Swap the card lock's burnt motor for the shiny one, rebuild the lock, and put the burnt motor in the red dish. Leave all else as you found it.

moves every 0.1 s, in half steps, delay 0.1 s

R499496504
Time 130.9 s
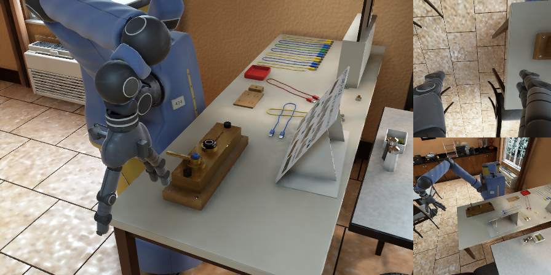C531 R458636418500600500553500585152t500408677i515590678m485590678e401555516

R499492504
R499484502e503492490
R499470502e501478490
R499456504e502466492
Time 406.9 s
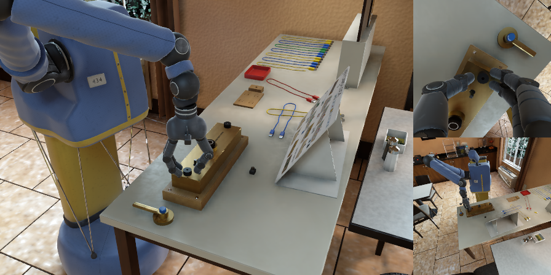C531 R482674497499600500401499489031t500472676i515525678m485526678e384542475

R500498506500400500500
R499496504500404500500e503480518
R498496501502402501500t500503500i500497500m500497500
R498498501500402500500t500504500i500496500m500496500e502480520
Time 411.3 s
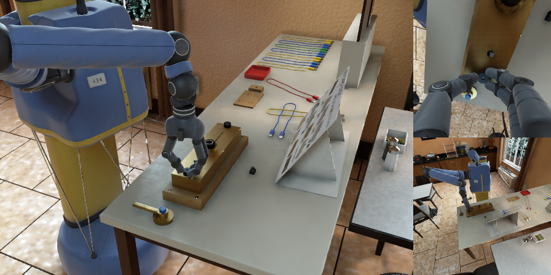C531 R481674497500600500595500469013t500481676i515516677m485517678e383566459

R501498504500548500500
R501498502
Rt500506498i500497500
Ri500498500m500497499
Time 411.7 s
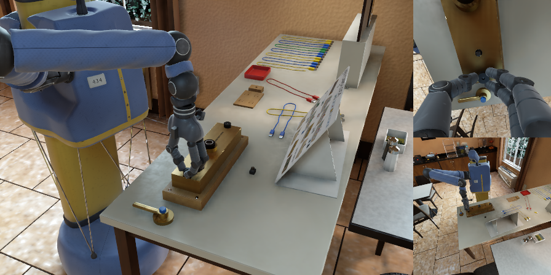C531 R481674497500600500577500436013t500481676i515516677m485517678e383569458

Rt500504499m500498499e496494501
Rt500501500i500499500m500499500e496486505
R501498502500498500500t500499500i500501500m500501500e496482507
R501498502500492500500t500498500i500502500m500503500e496482507
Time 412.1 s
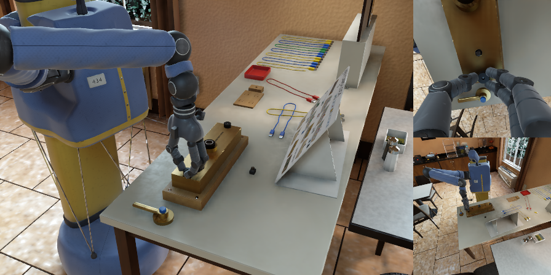C531 R481674497500600500577500436014t500480677i515517678m485517678e383567459

R499498504500478500500t500497500i500504500m500504500e496482507
R499498502500448500500t500495500i500506500m500507500
R499496502500420500500t500494500i500507500m500508500e496486507
R499498502500406500500t500496500
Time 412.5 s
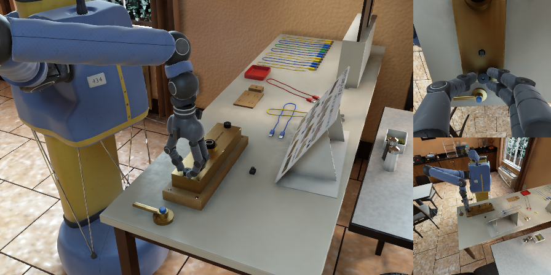C531 R481674497500600500588500453021t500477677i515520678m485521678e383562461

R499496502500406500500m500503500e496486507
R498496499500406500500
R500496500500406500500e498486508
R500498500500406500500
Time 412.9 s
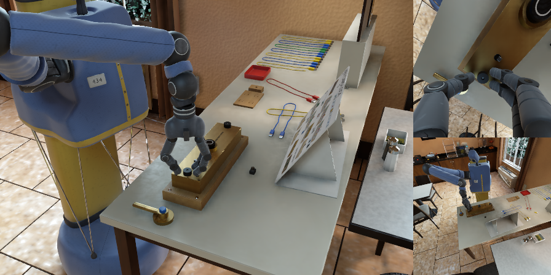C531 R481674497500600500598500521031t500473677i515525678m485527678e382559463

R501498502500406500500e500486508
R501498502500406500500
R501496502499406502500
R501498502500408500500
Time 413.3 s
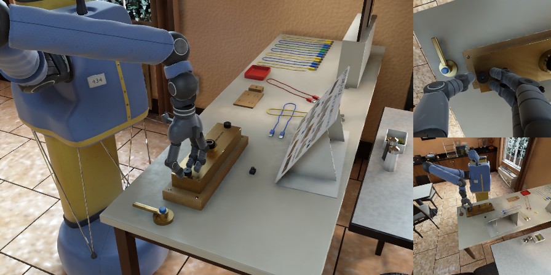C531 R482674497500600500561500579031t500473677i515525678m485527678e382555465

R501498502500412500500
R499498502500412500500
R501496502500406500500
R503496503500402500500e502482513
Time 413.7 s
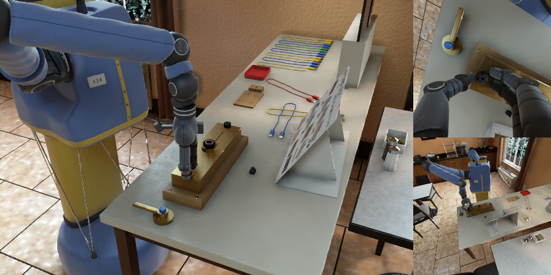C531 R482674497500600500505500600031t500473677i515526678m485527678e383553466

R503496503500402500500
R501498504500402500500e504480514
R501498504500402500500
R499496504500402500500
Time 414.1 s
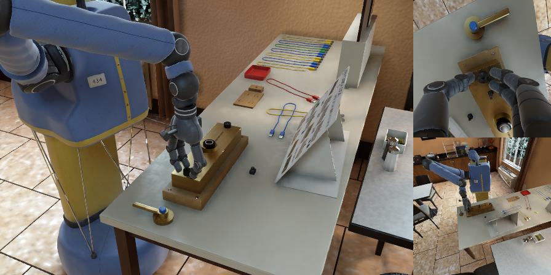C531 R482674497500600500431500572031t500473677i515526678m485527678e383549470

R501498504500402500500e502482515
R499498504500402500500
R501496504500400500500
R499496504500400500500e503480518
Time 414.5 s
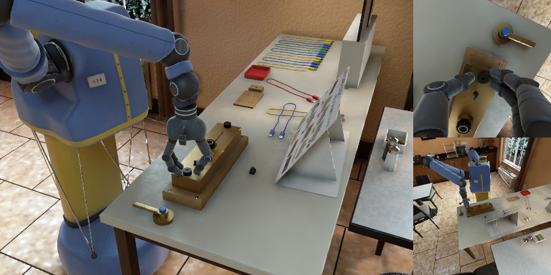C531 R482674497500600500400500506031t500473677i515526678m485527678e384544473

R501496504500402500500
R499496504500402500500e502480520
R499498504500404500500
R499498504500402500500t500506499i500496500m500496500e503480518
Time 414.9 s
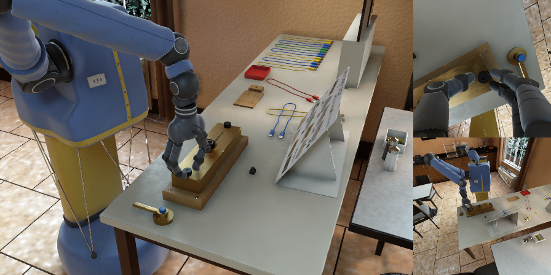C531 R482674497500600500422500437031t500473677i515526678m485527678e385539478

R499498504500402500500t500506499
R497496503500402500500t500505500i500496500m500496500e504480520
R498496501500402500500t500504500i500496500m500496500
R498496501500402500500t500504500i500496500m500496500e506480523
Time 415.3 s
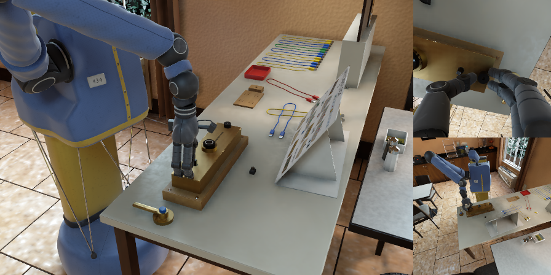C531 R482674498500600500485500401022t500478676i515522678m485523678e385534483

R499498502502418501500t500504500i500496500m500496500
R499498502500456500500t500499500i500496500m500496500e503504497
R499498502500490500500t500499500i500496500m500501500e498518480
R499498502500506500500t500504499i500499500m500499500e497524476
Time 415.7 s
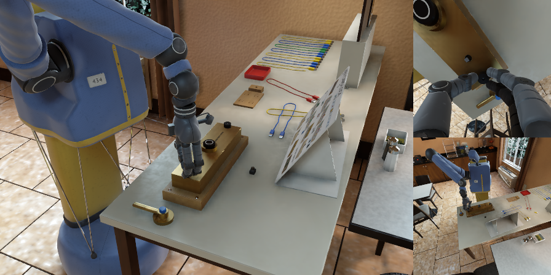C531 R482674498500600500540500409017t500479677i515518678m485520678e386531486

R501498504500526500500t500509498i500498499m500497499e494542458
R501498504500560500500t500510496i500497498m500495498e492556445
R500498500500586500500i500495498m500493498
R502498501498596499500t500508497m500493498
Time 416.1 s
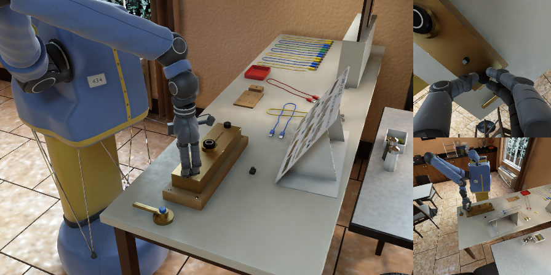C531 R482674498500600500519500402014t500482677i515517678m485520678e384539478

R501496502498600501500m500495498
R501496502500600500500e502526480
R501498502500598500500
R499498502498598499500
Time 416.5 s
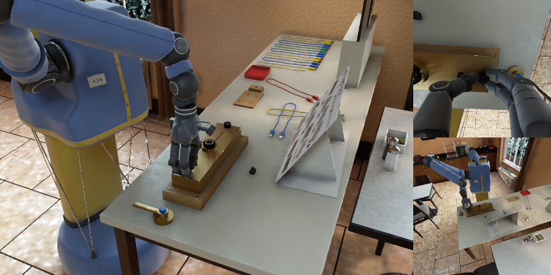C531 R482674497500600500448500414013t500482676i515517678m485518677e384544473

R499496502498598499500e499524483
R499496502500600500500
R499498502500598500500e499522483
R498496501500598500500
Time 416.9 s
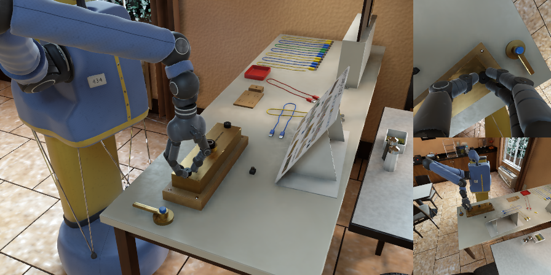C531 R483674497500600500404500471013t500482676i515517678m485518677e383550469

R497496503500598500500
R497498503500600500500e498524485
R499496504500598500500
R499496504499594502500e503506497
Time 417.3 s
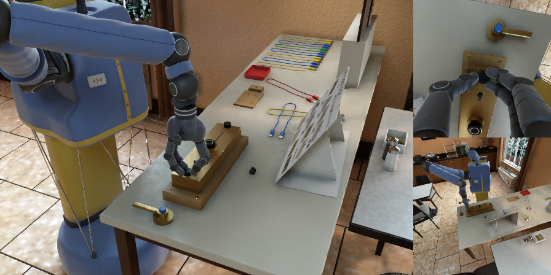C531 R482674496500600500410500543013t500481677i515516678m485518677e382554466

R499498504500590500500e502502501
R498496506498590499500
R498496506500594500500
R499498504500596500500e502522486
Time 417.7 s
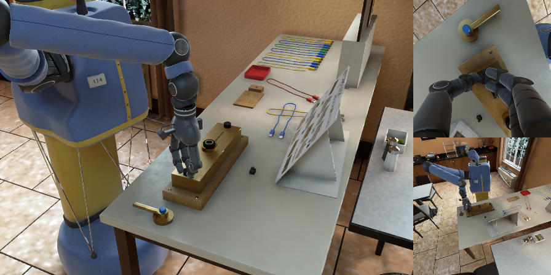C531 R482674496500600499459501591013t500481677i515516678m485518677e382555465

R498496506500598500500
R500496506500594500500e501518490
R501498504500594500500
R500496506500594500500e501518490
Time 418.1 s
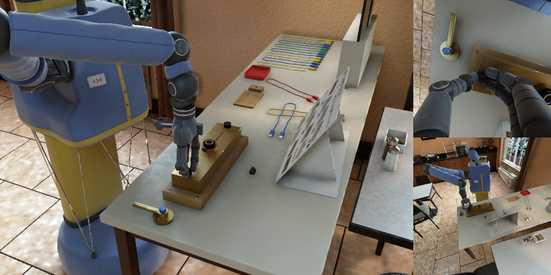C531 R481674496500600500529500596013t500481677i515516677m485518677e382559462

R500496506500596500500
R501496504498594499500
R501496504498596499500e499520489
R501496504501594498500
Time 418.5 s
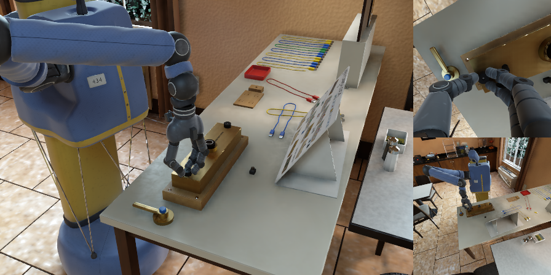C531 R481674497500600500585501553013t500481677i515516677m485518677e383563460

R503496505501594498500e499518489
R503496505500596500500
R503496505500594500500e502516492
R503496505498594499500
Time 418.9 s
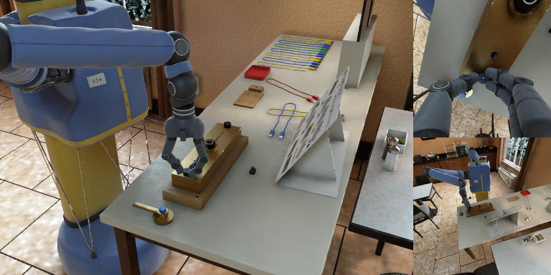C531 R481674497500600500599500485013t500481677i515516678m485518677e383567459

R501496502498580499500
R501496502500544500500
hold
Rt500507497m500497500
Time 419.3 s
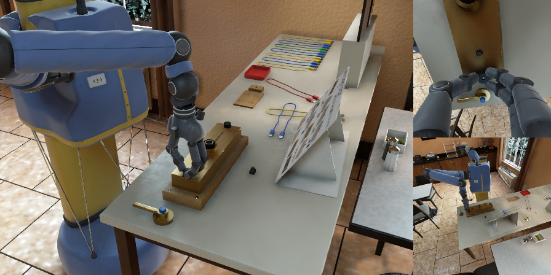C531 R481674497500600500578500437013t500481677i515516678m485518677e383570457

Rt500508497
Rt500505498i500498499m500498500e497492503
Rt500501500i500499500m500499500e496484507
R501496502498496499500t500499500i500501500m500501499e496482507
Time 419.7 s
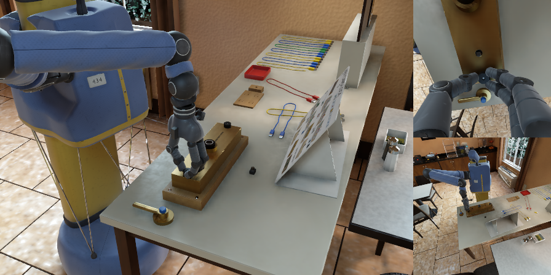C531 R481674497500600500577500436013t500481677i515517678m485518678e383569458

R501496502500492500500t500498500i500503500m500503499e496482507
R499498502500476500500t500497500i500504500m500504500e495480509
R499498502500444500500t500493499i500507500m500507500
R499496502500416500500t500493499i500506500e496486507
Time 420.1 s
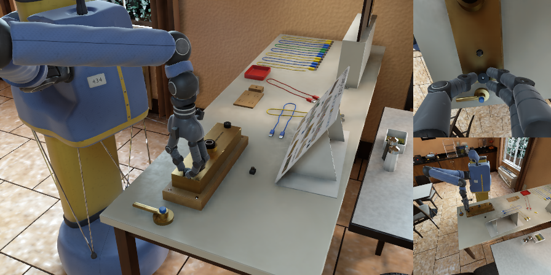C531 R481674497500600500582500443019t500478677i515519678m485520677e383564460

R498496501500406500500t500496499i500505500m500503500
R499498502500406500500t500499500m500501501e498488506
R500498500500406500500m500501501
R500498500500406500500e500486508
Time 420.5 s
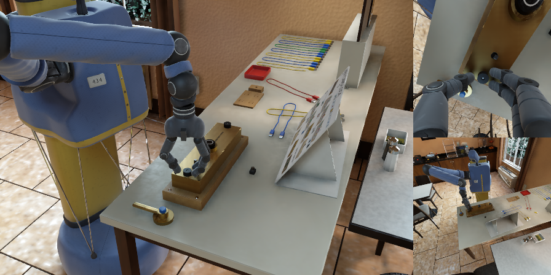C531 R481674497500600500600500505030t500472676i515525678m485525677e382560462

R502496501500404500500
R501496502500406500500e501484511
R501498502500406500500
R499496502500408500500
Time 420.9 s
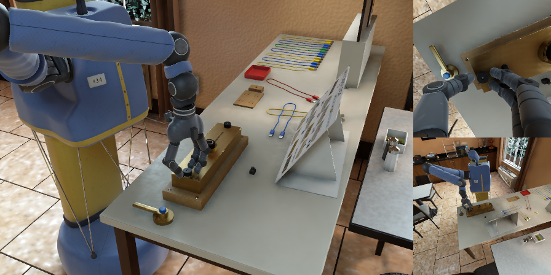C531 R482674497500600500572500569031t500472676i515526678m485526678e382557464

R499498502499410502500
R501498502499410502500
R503498503500410500500
R501496502500406500500
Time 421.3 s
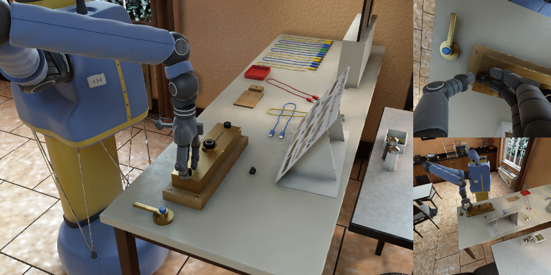C531 R482674496500600500520500598031t500473676i515526678m485526678e383554466

R501496502500404500500e502486509
R501496502500402500500
R501498504500402500500e502482513
R501498504500402500500
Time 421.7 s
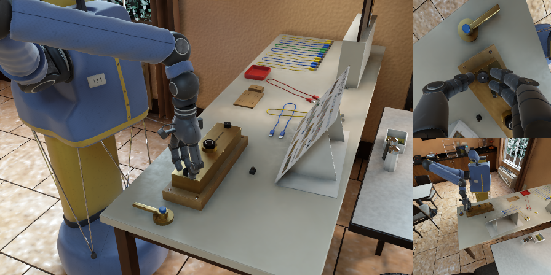C531 R482674497500600500443500582031t500473676i515526678m485526678e383551468

R503496505500402500500e502482513
R501498504500402500500
R501498504500402500500e502482515
R499496504500402500500
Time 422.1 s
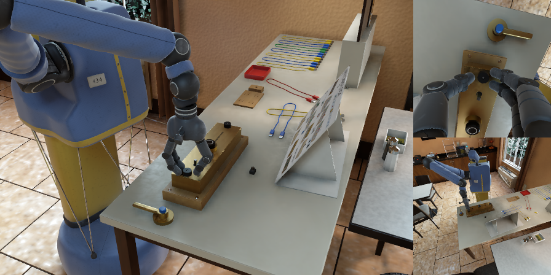C531 R483674497500600500403500523031t500473676i515526678m485526678e384546472

R498496506500402500500e502480515
R499498504500402500500
R501496504500402500500e503480518
R499498504502402501500
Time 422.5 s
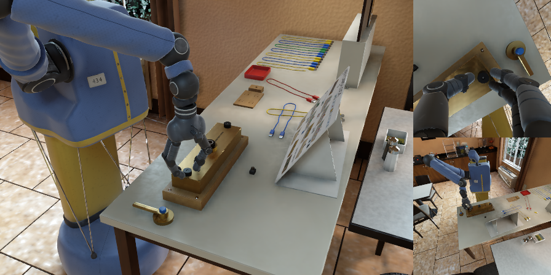C531 R482674497500600499413500451031t500473676i515526678m485526678e384541476

R497496503500402500500t500504500i500496500m500495500e502480520
R498496501500402500500
R499496504500400500500t500504500i500496500m500495500
R499498502500402500500t500504500i500496500m500495500e506480521
